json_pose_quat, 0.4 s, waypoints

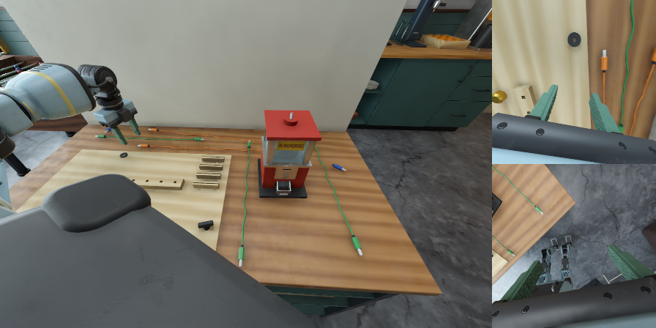R 378 -281 405, -1 1 -100, 0 -100 -1, 110. L 387 700 117, 0 -1 -100, 98 18 0, 53. Base. Head 32 45. Camera 154 43 521, 60 37 -71, 53 -85 0
{"right": {"position": [0.378, -0.281, 0.405], "rotation": [0.003, -1.000, -0.002, 0.004], "gripper": 0.110}, "left": {"position": [0.387, 0.700, 0.117], "rotation": [0.002, 0.642, 0.767, -0.003], "gripper": 0.053}, "base": [0.000, 0.000, 0.000], "head": [0.560, 0.789]}

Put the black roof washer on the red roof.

{"left": {"position": [0.353, 0.779, 0.043], "rotation": [0.000, 0.650, 0.760, 0.003]}}
